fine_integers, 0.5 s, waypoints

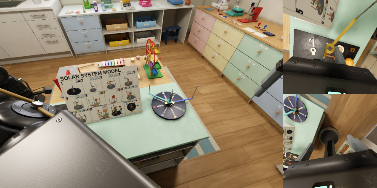R 441 -120 471, 0 0 -100, 0 -100 0, 110. L 119 610 151, 13 -9 -99, -60 -80 0, 30. Base. Head 36 48. Camera 114 47 684, 54 39 -74, 59 -81 0
44119,-11980,47102,31405,-3,15,11000,11867,61016,15121,29264,-9699,2310,3001,0,0,0,6288,8385

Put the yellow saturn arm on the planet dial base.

44123,-12023,47119,31416,-2,8,11000,28050,47745,12662,28975,-11990,-1,2088,-2,2,3,6284,8385
